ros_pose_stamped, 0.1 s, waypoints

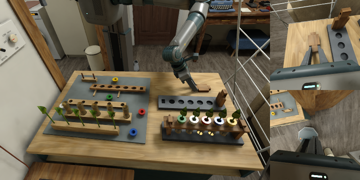R 373 -141 1259, 0 0 -100, 0 -100 0, 2. L 334 761 897, -22 53 -82, 92 39 0, 25. Base. Camera 998 744 1485, -62 -33 -71, -43 90 -5
right_pose: {position: {x: 0.3729, y: -0.1414, z: 1.2595}, orientation: {x: 1.000, y: -0.001, z: -0.001, w: 0.001}}
right_gripper: {position: 0.0020}
left_pose: {position: {x: 0.3343, y: 0.7609, z: 0.8968}, orientation: {x: -0.528, y: -0.794, z: -0.165, w: 0.251}}
left_gripper: {position: 0.0254}
base: {forward: 0.0000, left: 0.0000, turn_left: 0.000}

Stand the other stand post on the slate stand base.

right_pose: {position: {x: 0.3728, y: -0.1418, z: 1.2595}, orientation: {x: 1.000, y: 0.000, z: -0.001, w: 0.001}}
right_gripper: {position: 0.0060}
left_pose: {position: {x: 0.3344, y: 0.7609, z: 0.9367}, orientation: {x: -0.528, y: -0.794, z: -0.165, w: 0.251}}
left_gripper: {position: 0.0003}
base: {forward: 0.0000, left: -0.0001, turn_left: 0.000}
